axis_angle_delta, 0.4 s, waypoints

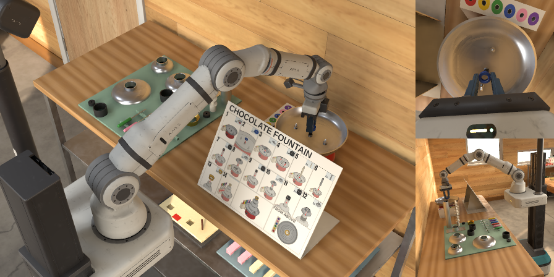R 732 -141 136, 1 0 -100, 93 36 1, 26. Base. Camera -453 -906 1384, 50 53 -68, 71 -71 -3

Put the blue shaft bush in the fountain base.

position: 0.4 0.3 -0.8; rotation: 0.18 0.65 -0.74 0.8; gripper: 2.4
base: 0.0 0.0 0.0
